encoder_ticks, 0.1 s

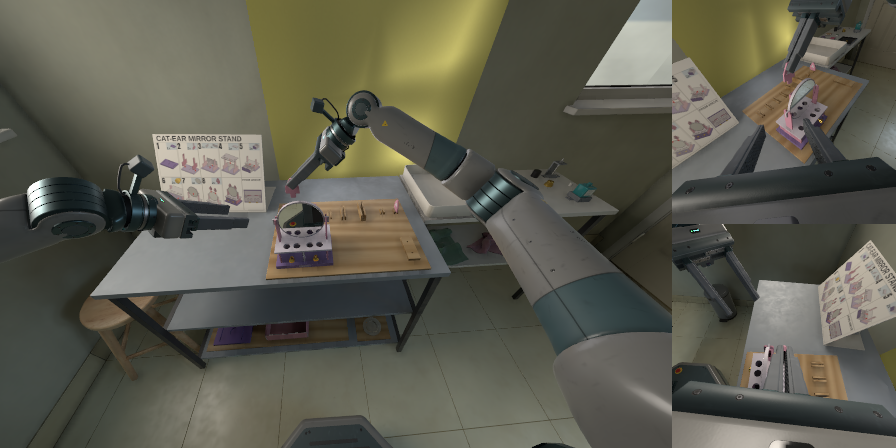R joints 82 20 -64 84 -81 71 -25, 677 87 259, 3 70 -71, 100 -7 -2, 4. L joints 78 73 -73 136 69 -47 -151, 568 225 238, 60 -54 -59, -66 -75 1, 70. Torso joints 618. Base. Head -3 42. Camera 139 -2 590, 74 -4 -67, -5 -100 0
2976,2270,1318,3003,1122,2858,1767,4,2940,2884,1220,3592,2835,1519,328,70,618,0,0,2048,2013,2526

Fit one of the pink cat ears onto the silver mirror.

2967,2249,1319,2999,1143,2870,1728,0,2940,2884,1220,3592,2835,1519,328,70,618,0,0,2048,2015,2526
